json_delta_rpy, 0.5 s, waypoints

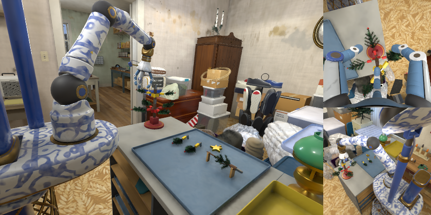R 478 262 293, -13 12 -98, 68 73 0, 76, tips 0 -46 147, 40 23 147, -40 23 146. Base. Camera 1 -619 456, 56 77 -29, 81 -58 5

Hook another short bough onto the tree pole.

{"arm": {"position": {"x": 13.8, "y": -176.8, "z": -96.3}, "rotation": {"roll": -4.4, "pitch": -7.3, "yaw": 17.0}, "grip": 0.54, "thumb": {"thumb_x": 0.0, "thumb_y": -0.2, "thumb_z": 0.0}, "index": {"index_x": -0.1, "index_y": 0.3, "index_z": 0.0}, "middle": {"middle_x": -0.8, "middle_y": 0.1, "middle_z": 0.0}}, "base": {"forward": 0.0, "left": 0.1, "turn_left": 0.0}}
